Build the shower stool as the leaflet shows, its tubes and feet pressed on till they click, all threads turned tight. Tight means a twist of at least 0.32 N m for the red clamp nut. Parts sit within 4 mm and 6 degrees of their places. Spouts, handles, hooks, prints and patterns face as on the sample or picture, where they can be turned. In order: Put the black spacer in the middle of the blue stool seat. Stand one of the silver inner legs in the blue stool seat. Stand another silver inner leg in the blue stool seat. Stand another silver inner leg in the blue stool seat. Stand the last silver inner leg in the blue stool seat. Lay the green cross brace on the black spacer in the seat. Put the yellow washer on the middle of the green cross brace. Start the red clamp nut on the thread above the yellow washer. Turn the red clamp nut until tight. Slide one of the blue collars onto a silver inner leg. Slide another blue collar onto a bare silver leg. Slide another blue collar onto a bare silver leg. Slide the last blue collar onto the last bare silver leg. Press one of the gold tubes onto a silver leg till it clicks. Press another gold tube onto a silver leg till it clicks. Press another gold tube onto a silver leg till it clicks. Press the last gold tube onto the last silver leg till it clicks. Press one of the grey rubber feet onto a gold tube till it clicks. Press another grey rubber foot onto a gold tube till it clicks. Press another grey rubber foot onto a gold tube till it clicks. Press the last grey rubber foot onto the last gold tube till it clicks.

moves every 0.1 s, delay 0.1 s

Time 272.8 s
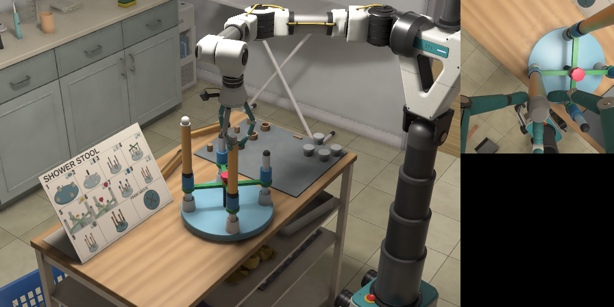C533 R498753667501600503539497592038t500475697i522514699m479513699e521695749

R490465522499506498500
R479488541499511497500t500494501
R472508557498514496500t500499501m498501500
R471515563498515497500
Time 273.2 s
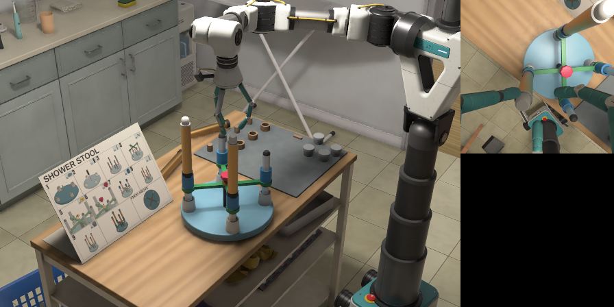C533 R493749677504600502548497588054t500467699i529517699m471517699e522693758

R473519564498516497500t500500501
R476520564498516498500
R480522564499516499500
R483523564499516500500
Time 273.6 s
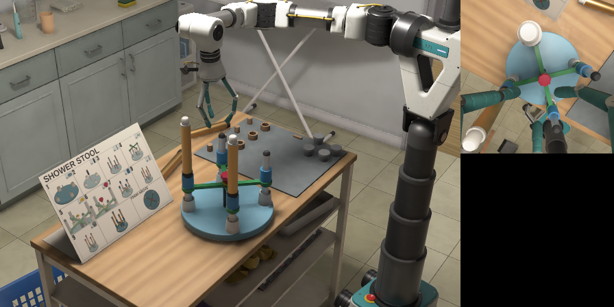C533 R483756699507600498563497577054t500466700i529517699m471517699e527696775

R486525563500515500500
R488527563500515500500
R490530562500514500500
R492531562501514501500
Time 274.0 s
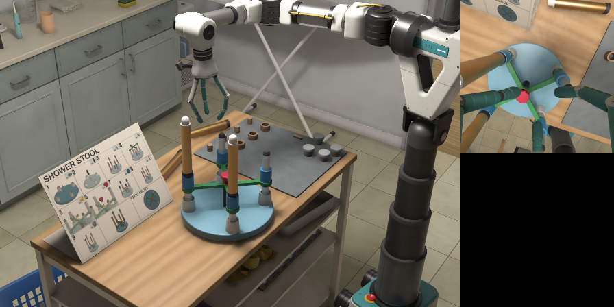C533 R478767723507600496577497563054t500467700i529517699m471517699e533699790

R495532562501514501500
R497533562501514502500
R499533562501513502500
R500533562502513502500
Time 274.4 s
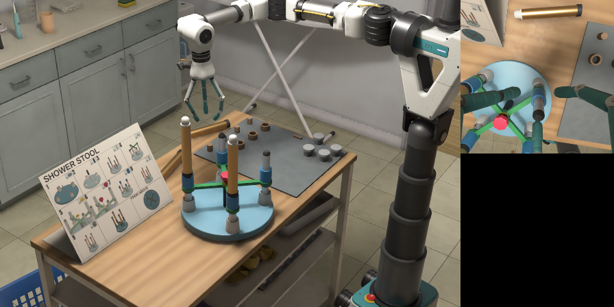C533 R476779745505600496587498550054t500467700i529517699m471517699e541699802

R502533562502512502500
R504533561503512503500
R505533556503511503500
R505532548502510503500
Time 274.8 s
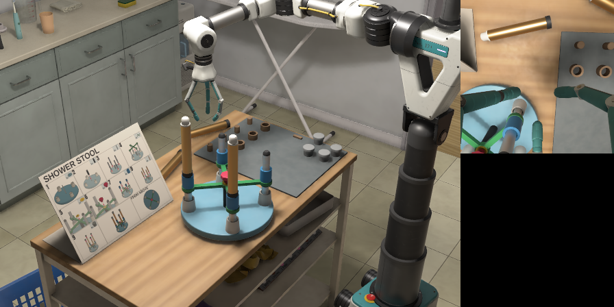C533 R476789763502600499592499539054t500467700i529517699m471517699e549697811

R504530532
R502526517501504501500
R502517505
hold
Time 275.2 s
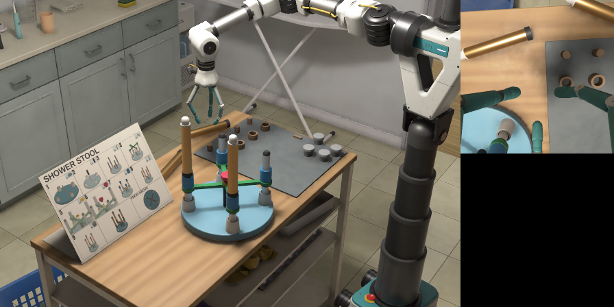C533 R476799772501600500594500533054t500467700i529517699m471517699e551697812

hold
hold
hold
hold
hold
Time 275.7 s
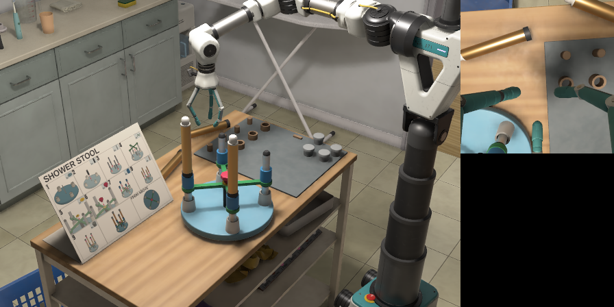C533 R476800772500600500595500533054t500467700i529517699m471517699e551697812

hold
hold
R501498499
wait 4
R502502500e499507499
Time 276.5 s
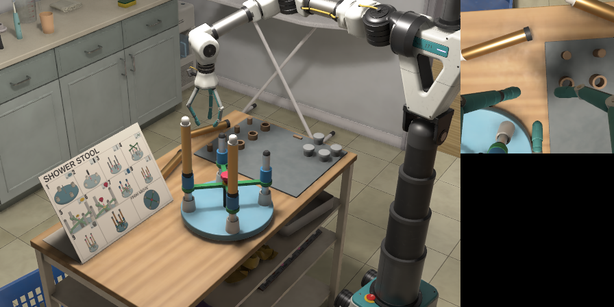C533 R476800771500600500594500533054t500467700i529517699m471517699e551697812

R502509500e498512498
R502517500e498518498
R502525500e496521497
R502526499e496522496
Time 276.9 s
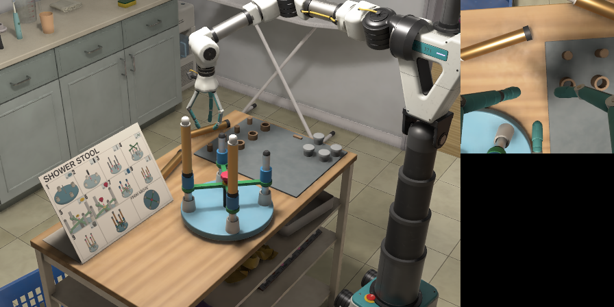C533 R476806771501600500594500533054t500467700i529517699m471517699e550702812

R502522499e497521497
R502518500e498520498
R502516500e499519499
R502516500e499519499
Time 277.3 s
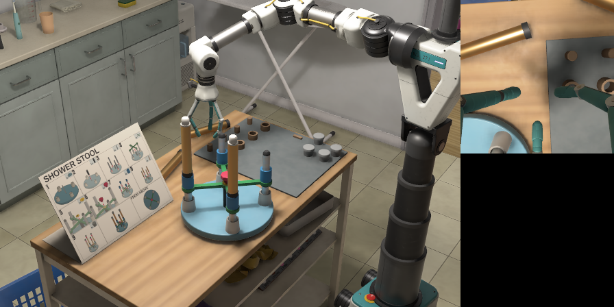C533 R476814771500600500594500533054t500467700i529517699m471517699e550708812

R502515500e498519499
R502517500e498519498
R502517500e498519498
R501516499e498519498
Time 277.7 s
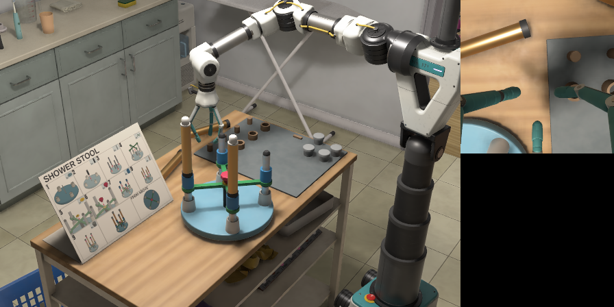C533 R476820772500600500594500533054t500467700i529517699m471517699e550714812

R501516499e498519498
R502516499e498519498
R502515500e498518498
R502514500e498517499
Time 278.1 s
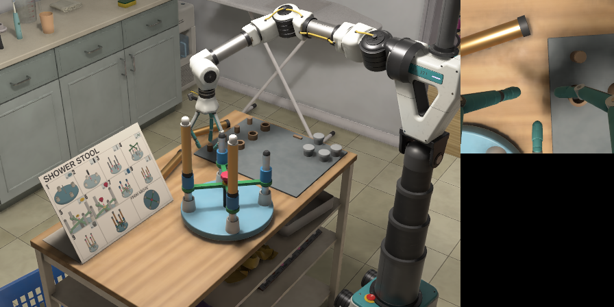C533 R476825771501600500594499533054t500467700i529517699m471517699e550720812

R501513500e498516499
R501513499e498516498
R501511499e499515499
Re500514500
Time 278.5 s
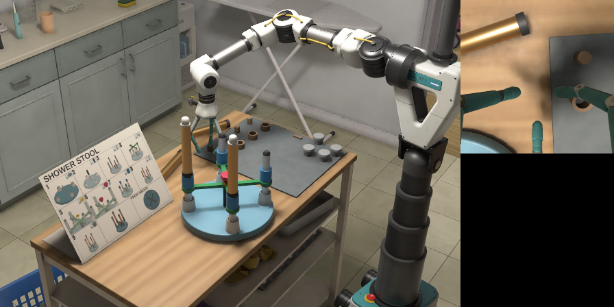C533 R476830771500600500594500533054t500467700i529517699m471517699e550725811

hold
hold
hold
hold
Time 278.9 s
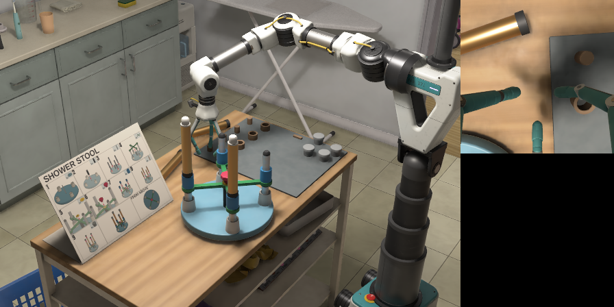C533 R476831771500600500595500533054t500467700i529517699m471517699e550727812

hold
R502493501500498500500t500494500i505503501m495503501
R501488504500496500500t500492500i507503501m493504501
R500488511501491501500
R499493518502485501500
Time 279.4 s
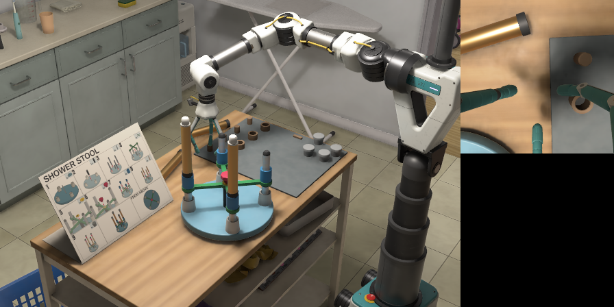C533 R476828773500600500593500537068t500459700i535520700m465520700e551726813

R498497524502480501500
R497498526502478501500
R497498527503477501500
R497498527503477501500
